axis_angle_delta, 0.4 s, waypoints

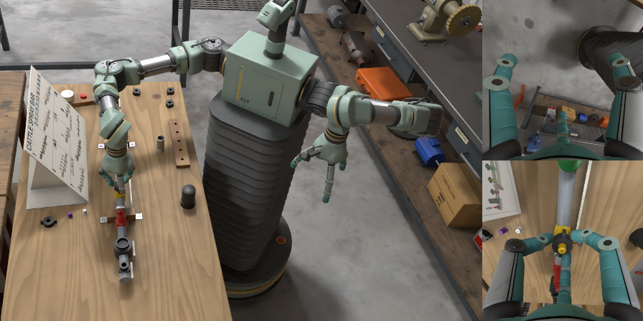R 555 -246 983, 0 0 -100, -25 97 0, 34, tips 0 -25 147, 25 8 146, -17 17 146. L 380 327 1215, 0 0 -100, 0 -100 0, 142, tips 0 82 147, 71 -41 147, -71 -41 147. Base. Camera 1352 435 2154, -67 -24 -70, -45 88 13

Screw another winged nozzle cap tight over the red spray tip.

right position: 0.1 0.0 1.1; rotation: -0.24 0.54 -0.81 0.2; gripper: 4.3; thumb: 0.0 -0.5 -0.1; index: 0.2 0.5 0.1; middle: -0.7 0.0 0.0
left position: 0.0 0.0 0.0
base: 0.0 0.0 0.0
